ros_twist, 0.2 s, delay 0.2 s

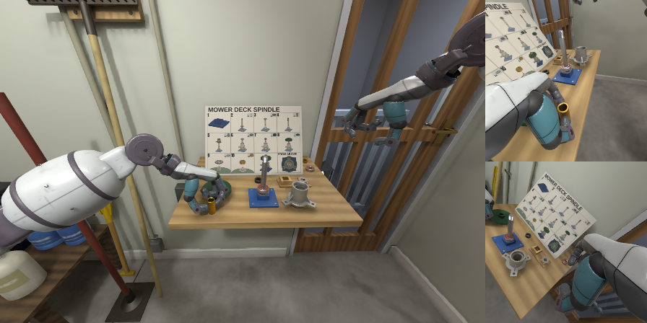R 683 -368 218, 0 0 -100, 92 38 0, 29, tips 24 24 133, 25 93 135, 8 54 93. L 650 73 17, -32 -24 -92, -59 81 0, 7, tips 24 -37 133, 27 -75 135, 9 -54 87. Camera 268 -4 380, 88 -4 -47, -5 -100 0

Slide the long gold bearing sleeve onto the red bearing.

right_twist: {linear: {x: 0.000, y: 0.000, z: 0.000}, angular: {x: 0.00, y: 0.00, z: 0.00}}
right_gripper: {position: 0.029}
right_thumb: {thumb_x: 0.000, thumb_y: 0.000, thumb_z: 0.000}
right_index: {index_x: 0.000, index_y: 0.000, index_z: 0.000}
right_middle: {middle_x: 0.000, middle_y: 0.000, middle_z: 0.000}
left_twist: {linear: {x: 0.004, y: -0.006, z: 0.043}, angular: {x: 0.00, y: 0.00, z: -0.04}}
left_gripper: {position: 0.000}
left_thumb: {thumb_x: 0.000, thumb_y: 0.000, thumb_z: 0.000}
left_index: {index_x: 0.000, index_y: 0.000, index_z: 0.000}
left_middle: {middle_x: 0.000, middle_y: 0.001, middle_z: -0.012}
